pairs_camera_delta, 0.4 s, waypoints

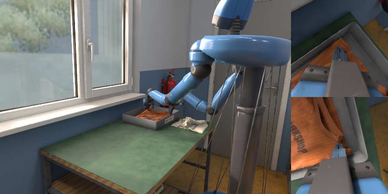R 218 133 1812, -27 88 39, 65 -13 74, 3. L 13 108 1907, -16 65 74, 98 2 20, 4. Base. Camera 546, 2 -98 -20

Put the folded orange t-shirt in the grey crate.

R: position x=-7 y=-36 z=-20 rotation rx=+2.8 ry=-0.6 rz=+3.4 grip=-3 | L: position x=-7 y=-37 z=-19 grip=+1 | base forward=+0 left=+0 turn_left=+0.0
